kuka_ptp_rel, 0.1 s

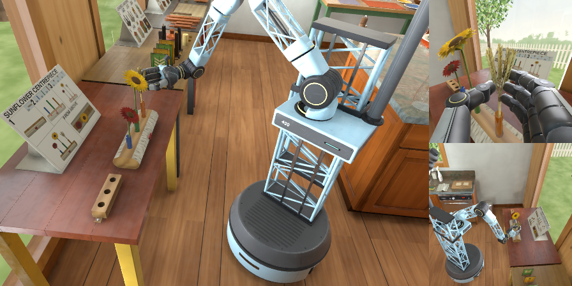R joints 85 46 6 112 -72 -74 113, 440 -650 228, 97 -21 -8, -22 -97 -6, 12, tips 0 -21 175, 30 16 178, 0 15 178, -30 12 178. Torso joints 503. Base. Camera 1142 337 881, -61 -48 -63, -66 75 7

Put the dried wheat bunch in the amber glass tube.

PTP_REL {A1 0.02, A2 0.57, A3 -0.08, A4 -0.34, A5 -0.04, A6 -0.15, A7 -0.18}
GRIP(0.0)
